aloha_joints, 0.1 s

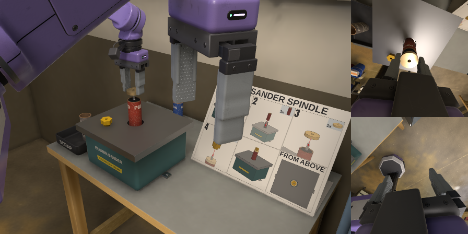R joints 170 62 41 88 50 159 129, 405 -425 476, 0 0 -100, 0 -100 0, 94. L joints 144 31 41 104 -24 -83 103, 482 165 270, 0 -1 -100, 55 -83 1, 44. Torso joints 700. Base. Camera 254 -694 624, 35 82 -46, 92 -39 1
[2.512, 0.547, 0.717, 1.817, -0.417, -1.455, 1.793, 0.47, 2.958, 1.085, 0.721, 1.543, 0.879, 2.775, 2.250, 1.00, 0.700, 0.000, 0.000, 0.000]

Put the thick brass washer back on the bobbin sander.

[2.506, 0.541, 0.711, 1.825, -0.435, -1.437, 1.795, 0.36, 2.960, 1.086, 0.721, 1.544, 0.879, 2.775, 2.250, 1.00, 0.700, 0.000, 0.000, 0.000]
